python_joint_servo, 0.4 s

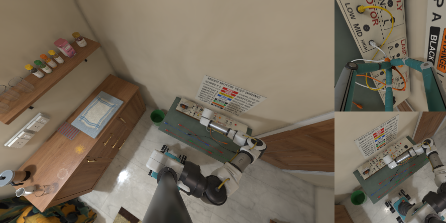R joints 77 35 -113 104 40 -77 131, 635 -175 907, 44 -26 -86, 59 -63 50, 0, tips 0 -3 195, 8 2 197, -8 1 197. Torso joints 488. Base. Camera 31 21 1991, 37 20 -91, 46 -89 0
arm.servo_j([1.346, 0.603, -1.966, 1.824, 0.700, -1.341, 2.295])
arm.gripper.move(0.000)
arm.move_thumb(0.000, -0.003, 0.195)
arm.move_index(0.008, 0.002, 0.197)
arm.move_middle(-0.008, 0.001, 0.197)
torso.move(0.488)
base.move(0.000, 0.000, 0.000)

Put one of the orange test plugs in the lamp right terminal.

arm.servo_j([1.313, 0.485, -2.069, 1.493, 0.627, -1.254, 2.175])
arm.gripper.move(0.017)
arm.move_thumb(0.000, 0.008, 0.191)
arm.move_index(-0.016, -0.009, 0.186)
arm.move_middle(0.016, -0.008, 0.186)
